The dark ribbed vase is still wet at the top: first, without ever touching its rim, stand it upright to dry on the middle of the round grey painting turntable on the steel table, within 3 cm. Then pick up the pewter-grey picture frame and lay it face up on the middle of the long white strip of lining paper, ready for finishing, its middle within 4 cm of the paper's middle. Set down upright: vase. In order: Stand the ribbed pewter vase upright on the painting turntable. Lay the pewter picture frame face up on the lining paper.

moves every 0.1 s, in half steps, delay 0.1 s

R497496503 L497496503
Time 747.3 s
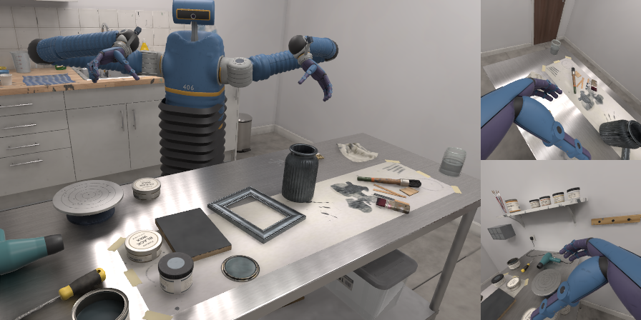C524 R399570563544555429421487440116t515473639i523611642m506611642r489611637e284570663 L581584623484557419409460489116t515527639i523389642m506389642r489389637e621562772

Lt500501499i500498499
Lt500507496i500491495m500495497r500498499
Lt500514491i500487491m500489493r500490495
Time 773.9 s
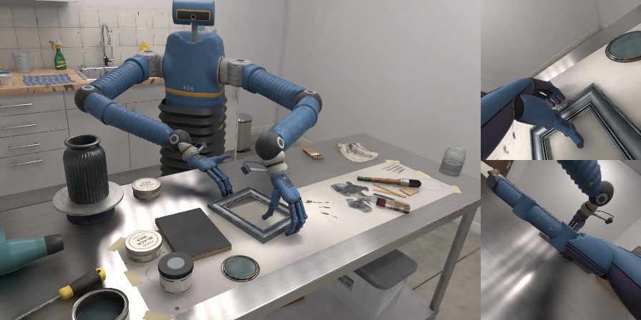C524 R490663539537591480564459435080t643516543i523611642m506611642r489612637e347608623 L539655482488599496426494567080t515506642i523411642m506412642r490410638e575596617

hold
R500496500 L495496506
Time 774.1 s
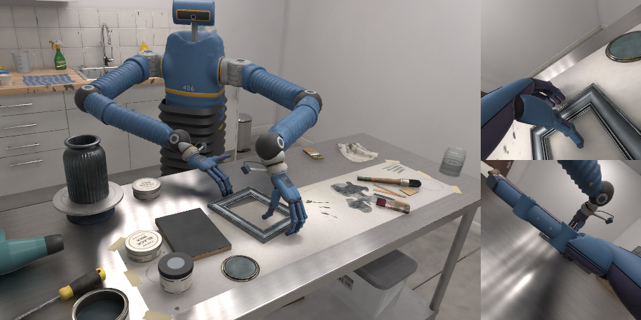C524 R490663539537591480564459435080t643516543i523611642m506611642r489612637e347608623 L539655482488599496426493567080t515506642i523411642m506412642r490410638e575596617

R507494493 L489496512
R511494488 L485496516
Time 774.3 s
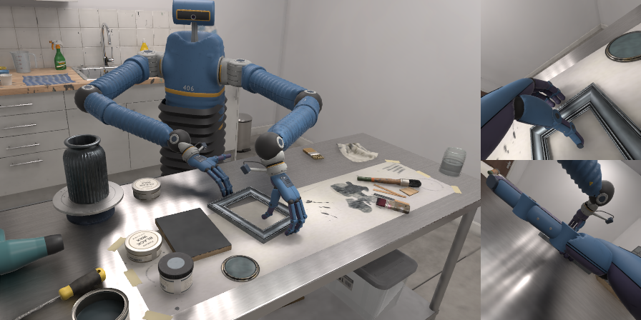C524 R490663539537591480564459435080t643516543i523611642m506611642r489612637e347608623 L539655483488599496426494567081t515506642i523411642m506410642r490410638e575596617

R510494490 L486498515
R507494496 L490498510
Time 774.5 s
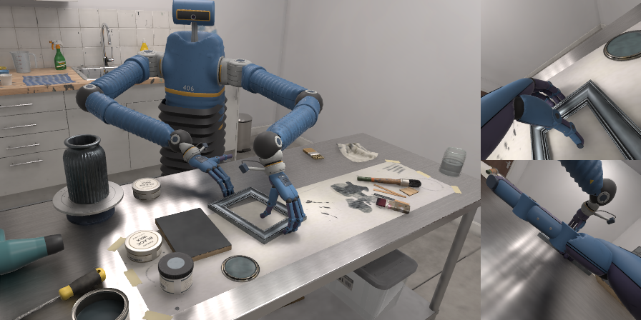C524 R491663537537591480564460434079t643516543i523610642m506609642r489612637e349607623 L537655484488599496426494567082t515506642i523410642m506409643r490409638e576596618

R506496497 L490498510m499502500r500502500
Li500504500m499504500r500504500
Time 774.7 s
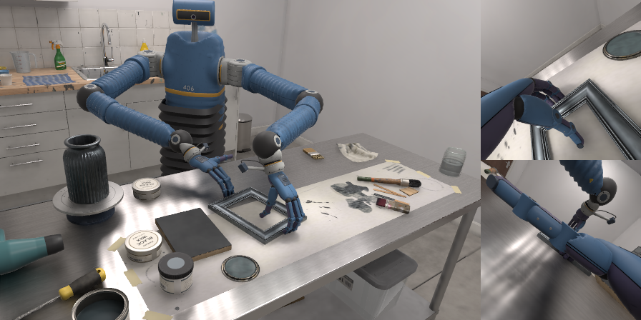C524 R491663537537591480564459434076t643516543i523608643m506606642r489610638e350606623 L537655485488599496426494567084t515506642i523408642m507407643r490407638e576596618

Ri500504499 Lm499506500
Rm500506499 Li500507500m499507500r499507500
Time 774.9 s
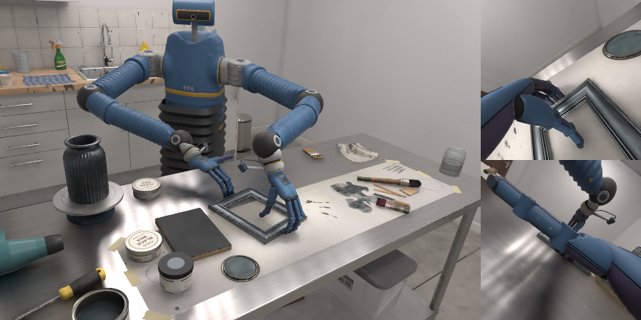C524 R492663536537590480563459434075t643516543i523607643m506606642r489609638e350607623 L537655485488599496426494568085t515507642i523407642m506406642r490406638e576596618

R504496501501500501500 L492498506i500508500m499508500r499508500
Lm499509499
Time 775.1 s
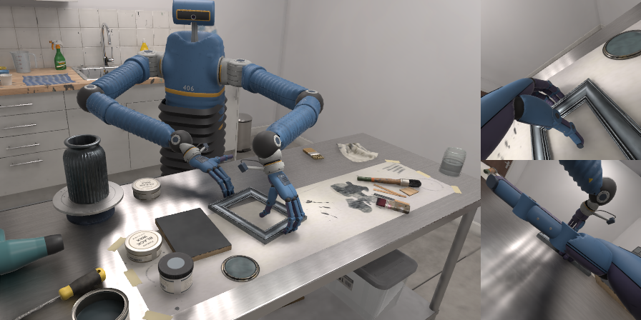C524 R492663536537590479563459434075t643516543i523607643m506605642r489609638e350607623 L537655485488599496427494568084t515506642i523407642m506407643r489407638e576596618

L490498507i500509500m499509499r500509499
Rr500504499 Lm500510499
Rm500507500 Li499510499m500510499r500509499
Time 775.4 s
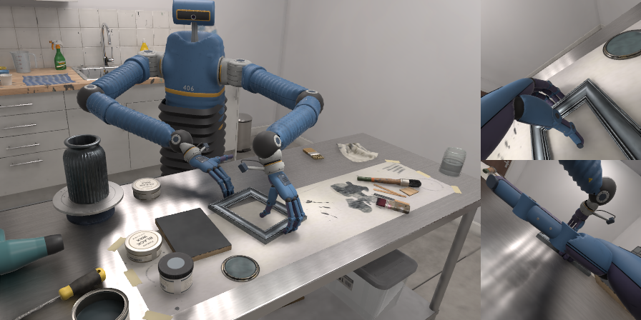C524 R492663536537590479563459434074t643516543i523606643m506604642r489608638e350607623 L537655485488599496426494568083t515506642i523409642m506408642r489408637e576596618

Lm500511499r500509499
R506498503i500506499 Lr500509500
Li500510500m500511499r500509500
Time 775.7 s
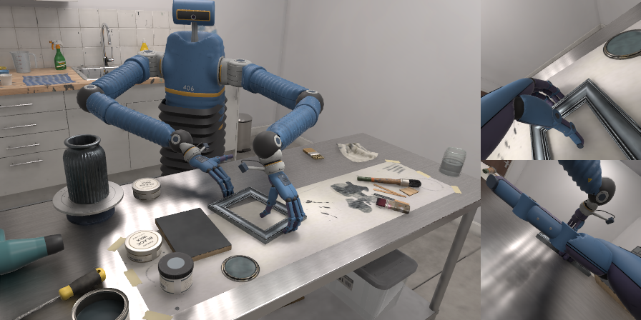C524 R492662536537590479563459434074t643516543i523605643m506604642r489608638e350607623 L538655485488599496426494567082t515507642i523409642m506409642r489409637e576596618

hold
R509486503i501507498 L492484509r500509500
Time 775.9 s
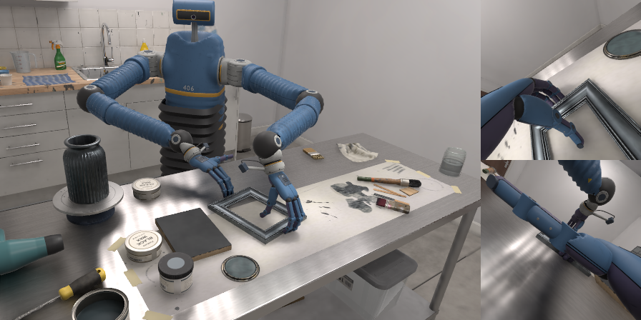C524 R492662536537590479563459434074t643516543i523605643m506604643r489607638e350607623 L538655485488599496426494567082t515507642i523410642m506409642r489409637e576596618

R514470502 L497470509i499510500m499511499
R530456506500500503500 L510454510
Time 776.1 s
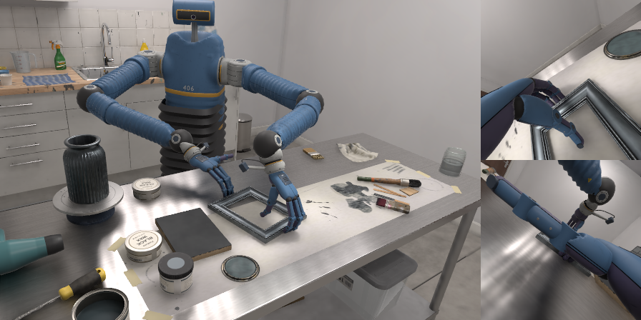C524 R492661536537590479563459434073t643516543i523604643m506603643r489607638e350607623 L538654485488599496426494567081t515507642i523410642m506410642r489410637e577596618

R544452511501502501500 L520450511501502501500r501509499
R539464512 L514464511m500511499
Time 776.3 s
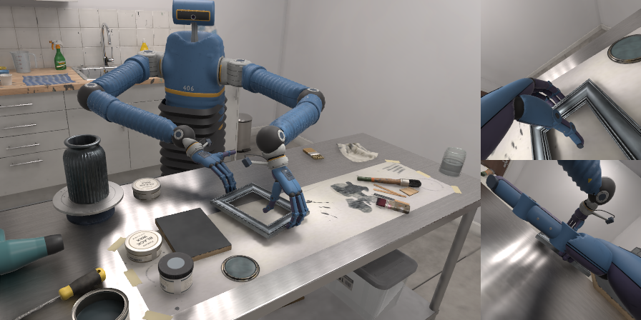C524 R496656537537591479562459433072t643516543i523604643m506603643r489606638e353604622 L542648485488599497427493568081t515506642i523411642m505410642r489410637e579594620

R520480505 L500482508
hold
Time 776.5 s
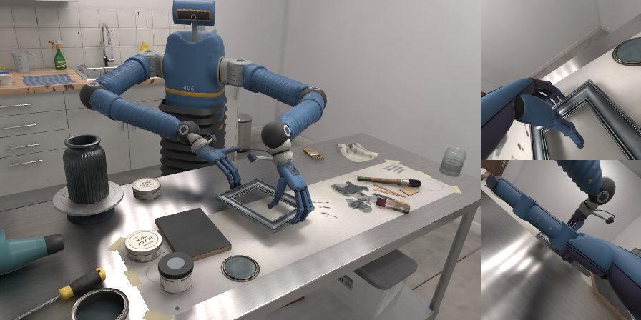C524 R498654538537591479562459433072t643516543i523604643m506603643r489606638e354604621 L543647486488599497427493568080t515506642i523411642m506411642r490411637e579593620

Ri500507499m500508499r500505499 L486494506500500500500m500511498
R504496501 Lr500508500
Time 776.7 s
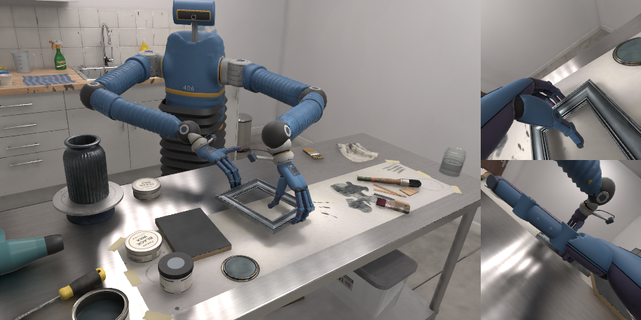C524 R498654538537591479562459433072t643516543i523604643m506603643r489606638e354603621 L543647486488599497427493568080t515506642i523411642m506411642r490411637e579593620

hold
L489492509i500509499
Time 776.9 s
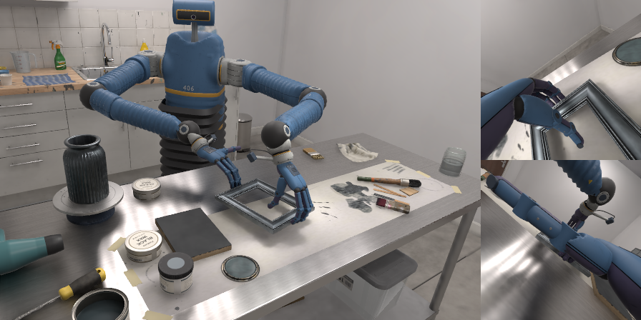C524 R498654538537590479562459433072t643516543i523604643m506602642r489606638e354603621 L543647486488599497427493568080t515506642i523412642m506411642r490411637e579593620

hold
R506496500
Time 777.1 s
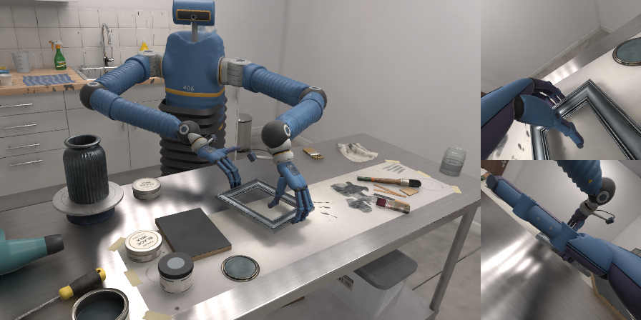C524 R498654538537591479562459433072t643516543i523603644m506602642r489606638e354603621 L543647486488599497427493568080t515506642i523412642m506411642r490411638e579593620

Lr500507499
R523492505501500501500 L503492508500502500500
R558484514500504503500 L532482513500506500500i500508500
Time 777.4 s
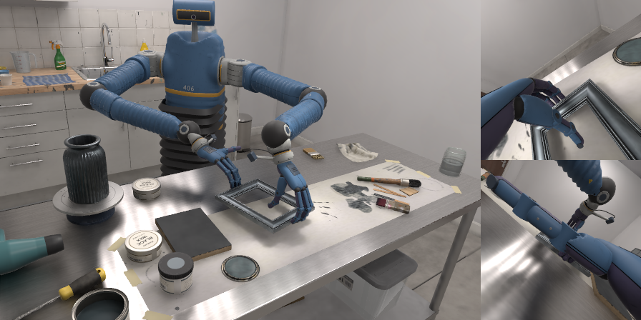C524 R498654538537591479562459433071t643516543i523603644m506602642r489605638e355604621 L543647486488599497427494568080t515506642i523412642m506411642r490411637e580593621

R594480525500506503500 L561478516501508501500
R613484529500508500500 L576484519500510503500i499508500
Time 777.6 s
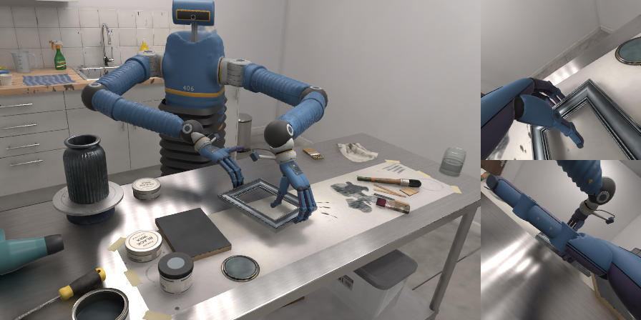C524 R502653539536591478561459432071t643516543i523603644m506602642r489605638e358604621 L547646486488599497428494570080t515506642i523412642m506411642r490411637e582593622

R616490529500510500500 L577492517499512501500r500506499
R614496528501510501500 L574494518500512500500
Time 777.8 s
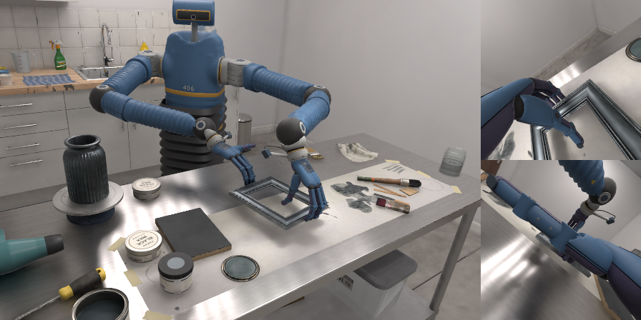C524 R513652542536591477558459430071t643516543i523603644m506601642r489605638e367606620 L555644487487599497431493572080t515506642i523411642m506411642r490411637e586593625

R608494525499510501500 L570494516500510500500
R598498524499508501500r500507499 L564498516500508500500r500507500
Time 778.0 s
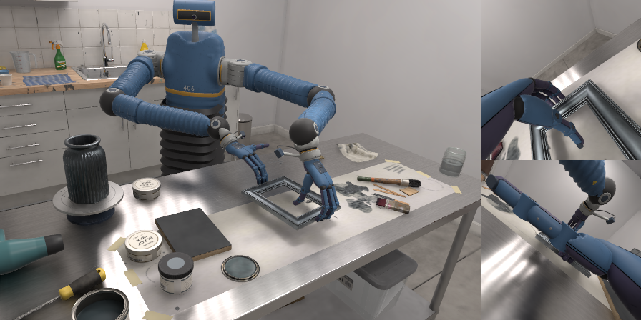C524 R528652545534591476555460427071t643516543i523603644m506601642r489605638e382609619 L566645488487599498435493576080t515506642i523411642m506411642r490410637e591593630

R588506520500506500500m500510500 L559504517500508500500r500507500
R575512516500506500500i500507499 L551510515501506501500
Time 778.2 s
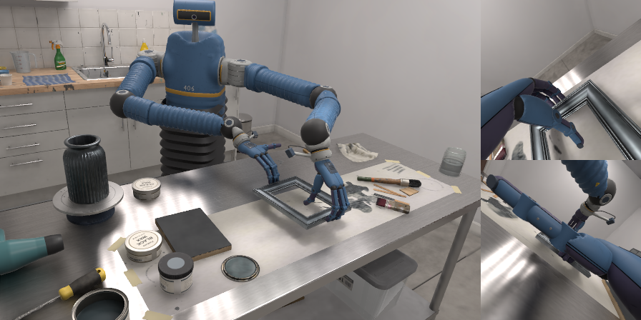C524 R535652547534591474553459425071t643516543i523603644m506601642r489605638e387610619 L572645489487599498437494577080t515506642i523411642m506411642r490410637e592593631

R561520511r500508499 L541518514501504501500
R544524506500502503500 L529524513
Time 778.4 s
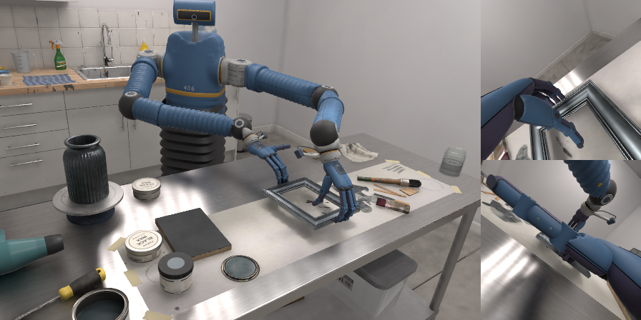C524 R544654550533590473550459424072t643516543i523603644m506602643r489605638e397612621 L580647490487599499439493579080t515506642i523411642m506411642r490410637e595594634

R528526502 L514526511500502500500
R518524501500500500500 L506524511
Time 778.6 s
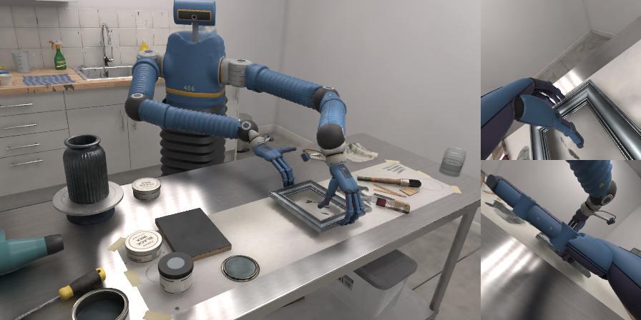C524 R548656550532591473550459424071t643516543i523603644m506602643r489605638e400613621 L583649491487599499440493580080t515506642i523411642m506411642r490410637e595595634

R510518498 L502516510
L496506510
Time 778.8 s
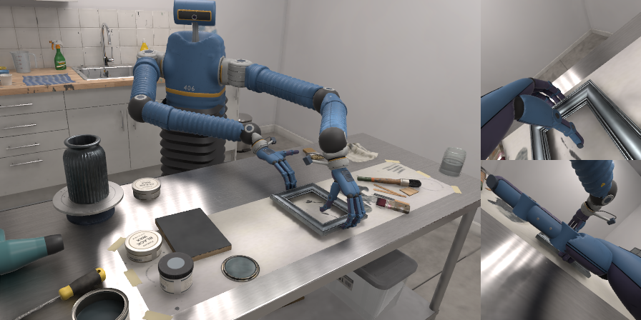C524 R550660551532591473549459423071t643516543i523603644m506602643r489605638e402615622 L584653491487599499441493580080t515506642i523411642m506411642r490410637e596596635

hold
Ri501508498r500507499 Li500508499
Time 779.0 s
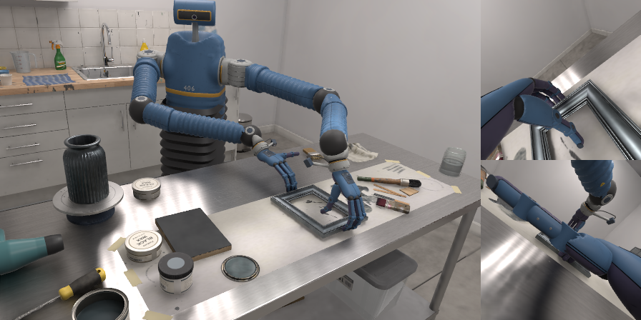C524 R550661551533590473549459423071t643516543i522603644m506601643r489605638e402616622 L585653491487599499440493580080t515506642i523411642m506411642r490410637e596596635

hold
L492496506
R503500497 L492500506
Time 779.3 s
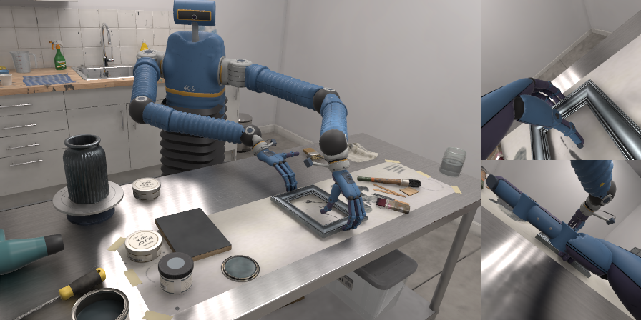C524 R550661551533590472549459423071t643516543i523603644m506601643r489605638e402616622 L585653491487599498440493580080t515506642i523411642m506411642r490410637e596596635

R503504497 L490504507
R501506499 L492506509
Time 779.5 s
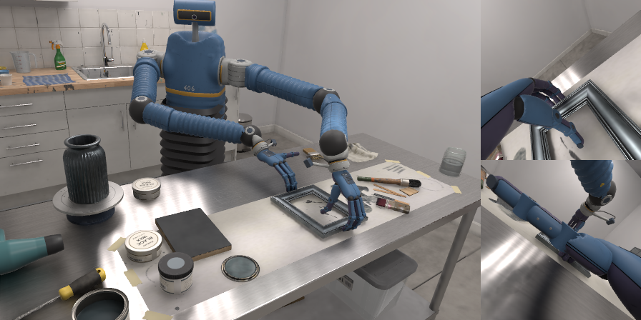C524 R550661551532590472549459423071t643516543i523603644m506601643r489605638e402616622 L585654491487599499441493580080t515506642i523411642m506411642r490410637e596597635

R500508497 L493506507r500508500
R501508496 L493506507i499507500m499512498
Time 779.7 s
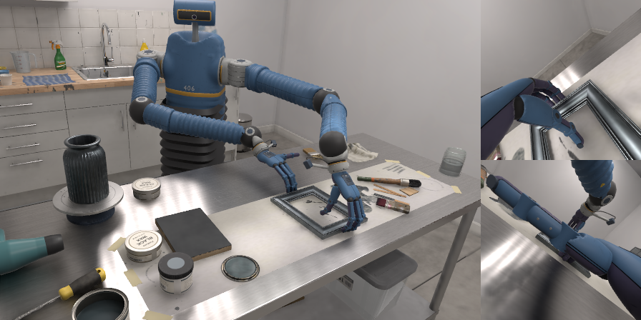C524 R550662551532590472549459423071t643516543i523603644m506601643r489605638e403616622 L585655491487599499441493580080t515506642i523411642m506411642r490410637e596597635

R497494503500500500500 L497494503500500500500
Ri500507499
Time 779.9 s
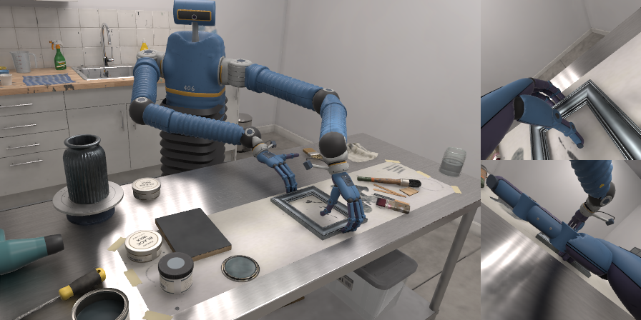C524 R550662551533590471549458424072t643516543i523604643m506603643r489606638e402617622 L585655491487599498441494580080t515506642i523412642m506411642r489411637e596597635

hold
Rr500503500 Lm500508498r500504500
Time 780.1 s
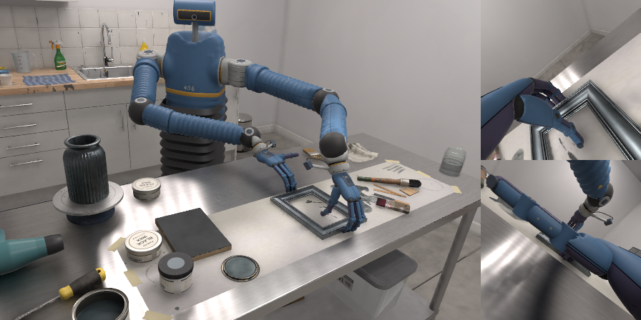C524 R550662551533590471549458424074t643516543i523605643m506604643r489608638e402617622 L585655491487599498441494580077t515506642i523414642m505414642r489413638e596597635

Li500504500m500508499r500503500
Li500503500m500507499
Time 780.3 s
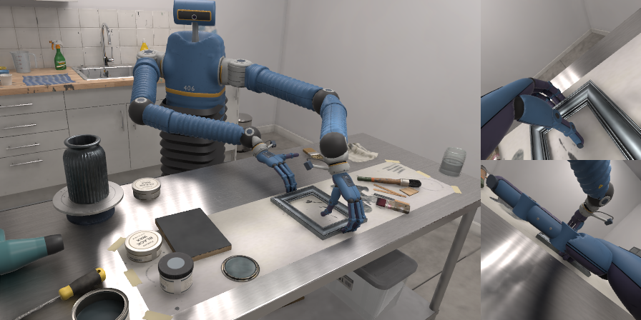C524 R550662551533590471549458423074t643516543i523605643m506604643r489608638e402617622 L585655491487599498441494580077t515506642i523414642m505414642r489413638e596597635

L495494506t500501499i500501500m500505499r500501500
R496494507 L500494500t500505501i500497500m500501499r500496500
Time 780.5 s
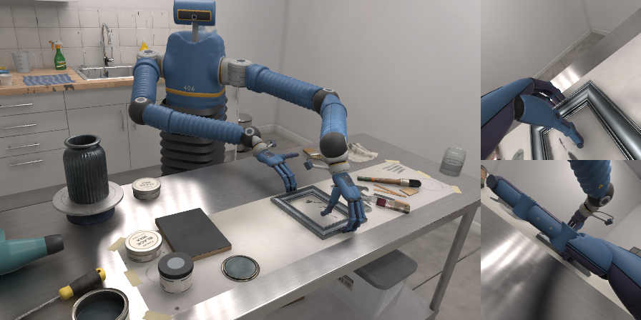C524 R550662551533590472549458423074t643516543i523606644m506604643r489608638e402617622 L585655491487599498441494580078t515506642i523413642m506413642r489412638e596597635

R492490514 L505490491t500507501i500492501m500496500r500493500
R487476526i500503499m500504499r500502499 L511472488t500510500i500487500m501490500r500487500
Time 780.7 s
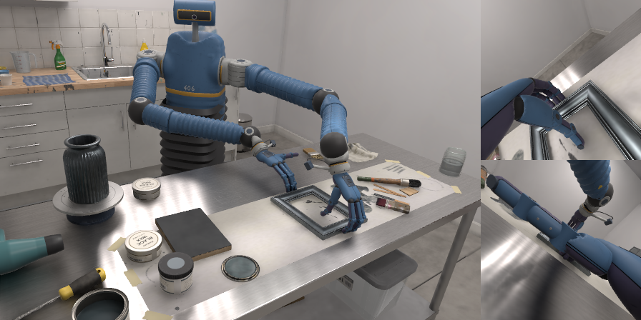C524 R549662552533590472549458423078t643516543i523610643m506609643r489610638e401617622 L585655490487599499441493580081t515509643i523411642m506413641r489410638e595597634

R484456534 L514450491t500512498i500486500m500484501r500486500
R488430539 L513424504t501511497i500488499m500484500r500487500
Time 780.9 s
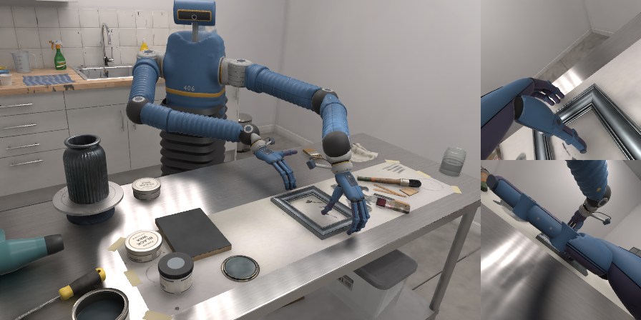C524 R548659555533590472549458424080t643516543i523611642m506611642r489611637e400616622 L587652489487599499441493580097t515515643i523402643m506405642r489401638e594597633

R497410541 L510410518t501510496i500489499m500486499r500489499
R500404541 L511402527t500510495i500490497m500488497r500490497
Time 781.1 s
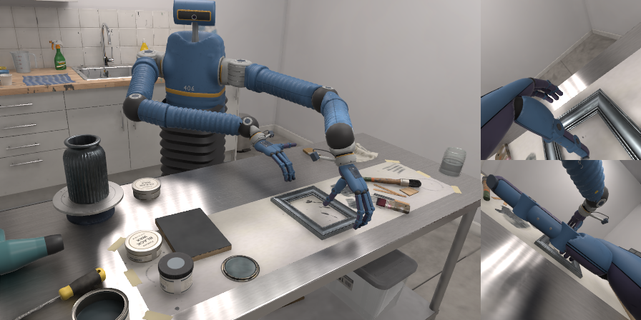C524 R547651558533590472549458424080t643516543i523611642m506611642r489612637e397613621 L588645489487599499440493580114t515523640i523394642m506394642r489392638e594594633

R501406540 L508406529t500511495i500490496m500489496r500490495
R501416531e511430494 L506416525t500511494i500490494m500490494r500490494
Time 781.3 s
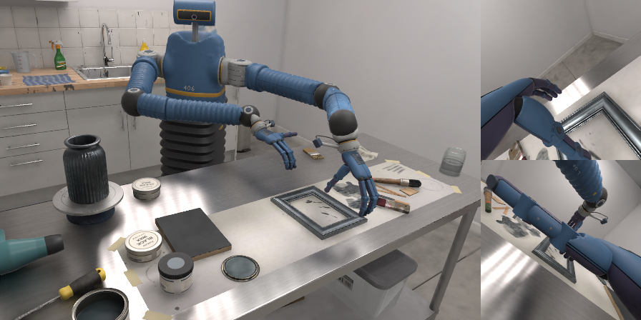C524 R548639564533590472549458424080t643516543i523611642m506611642r489612637e396604620 L590632493487599498440494580116t515531636i523385640m506384639r489384635e597590636

R501430525e508430497 L502432521t500511493i500489493m500490493r500490494
R499456516e508456500 L502458513t500509493i500489492m500490492r500491494
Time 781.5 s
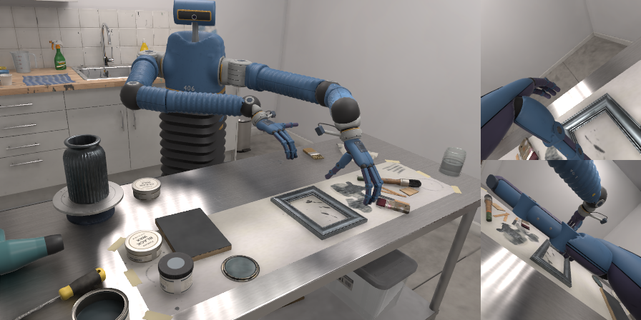C524 R548634565533590472549458424080t643516543i523611642m506611642r489612637e395600619 L590627494487599498441494580116t515537633i523380636m506380636r489379632e598589637

Lt500509493i500489492m500489492r500489492
L497496503t500507493i500491493m500491493r501492493
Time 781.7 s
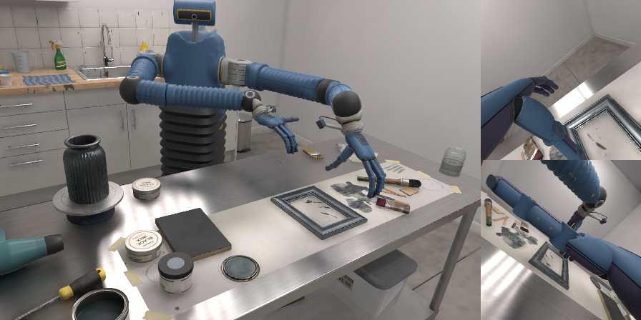C524 R548630567533590472549458424080t643516543i523611642m506611642r489612637e395594619 L591624495487599498441494580116t515543629i523372631m506373631r489373628e599587638

Lr500494494
Lt500502497r500497497
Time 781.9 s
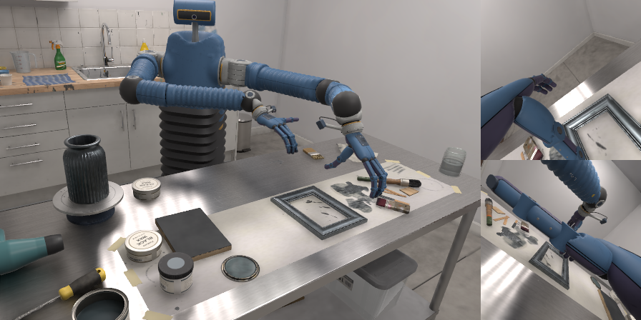C524 R548631567533590472549459423080t643516543i523611642m506611642r489612637e395594619 L591624495487599499440493580116t515548624i523366626m506366626r490367622e599587638

L499492504
hold
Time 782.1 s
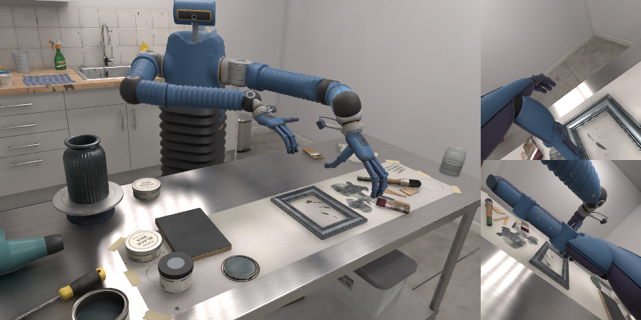C524 R548631567533590472549459424080t643516543i523611642m506611642r489612637e395594619 L591624495487599499440493580116t515549622i523365626m506365625r489365620e599587638

R497494503 L499492504
hold
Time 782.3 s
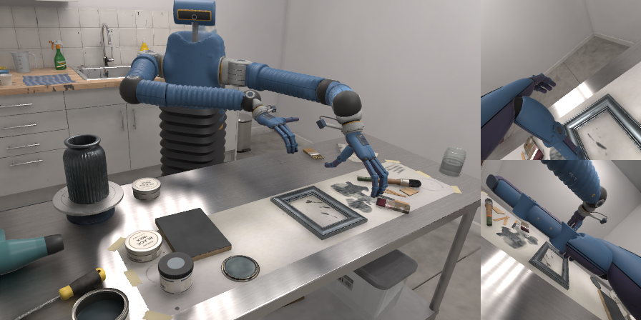C524 R548630567533590472549459424080t643516543i523611642m506611642r489612637e395594619 L591624495487599499440493580116t515549622i523365625m506365625r489365620e599587638

L499494504
hold
